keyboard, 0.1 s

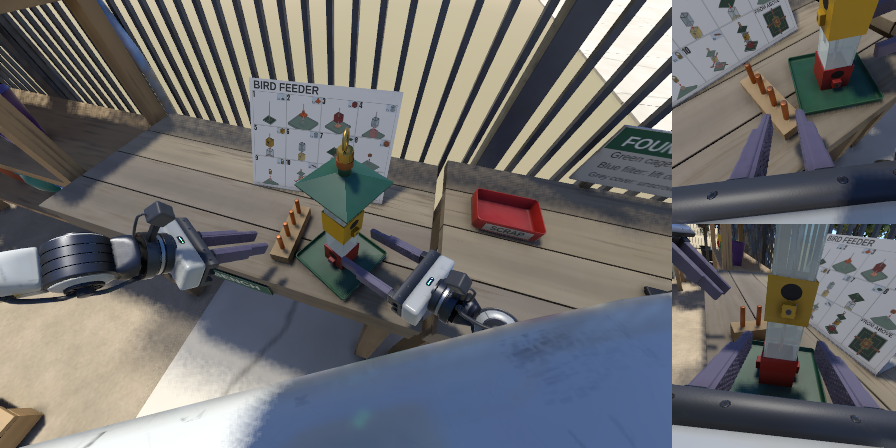R 56 432 251, -70 23 67, 69 -1 72, 84. L -174 430 266, 55 65 52, 69 -1 -73, 32. Base. Head -12 54. Camera 541, 0 81 59, 100 0 0

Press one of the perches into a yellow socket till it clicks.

L> f1
